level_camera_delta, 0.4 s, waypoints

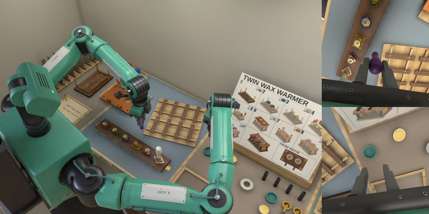R 217 1021 780, 0 100 0, 71 0 -71, 32. L -98 1023 874, 0 100 0, 38 0 93, 25. Base. Camera 1166, -1 73 68, 100 1 0

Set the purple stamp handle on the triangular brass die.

R500500500500500500500 L522520418499474500490 B500500500
